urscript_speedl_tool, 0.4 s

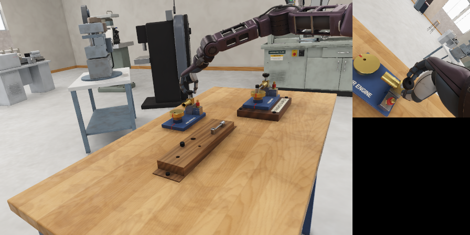R 31 261 1005, 0 100 0, -85 0 52, 31, tips 13 17 104, 20 60 105, 5 61 105, -8 34 51, -18 34 46. Camera 379, -3 35 94, 100 10 0

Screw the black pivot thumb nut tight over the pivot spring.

speedl(in_tool([-0.002, 0.002, -0.001, -0.01, -0.02, -1.47]), a=5)
rq_move(158)
set_thumb([0.000, 0.000, 0.000])
set_index([0.000, 0.000, 0.000])
set_middle([0.000, 0.000, 0.000])
set_ring([0.000, 0.000, 0.009])
set_little([0.002, -0.005, 0.005])
